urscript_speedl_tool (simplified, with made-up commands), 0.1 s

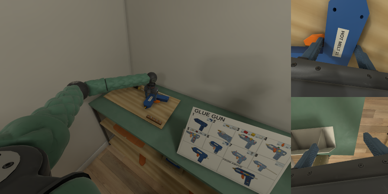R 722 313 273, 0 100 0, 94 0 -34, 110. L 45 637 732, 0 100 0, -89 0 47, 76. Base. Head 20 40. Camera 1480, 0 65 76, 100 0 0

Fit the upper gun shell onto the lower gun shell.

right: speedl(in_tool([0.000, 0.000, 0.000, 0.00, 0.00, 0.00]), a=5)
right: rq_move(0)
left: speedl(in_tool([0.000, 0.000, 0.000, 0.00, 0.00, 0.00]), a=5)
left: rq_move(59)
set_base([0.000, 0.000, 0.00])
set_head([0.00, 0.00])
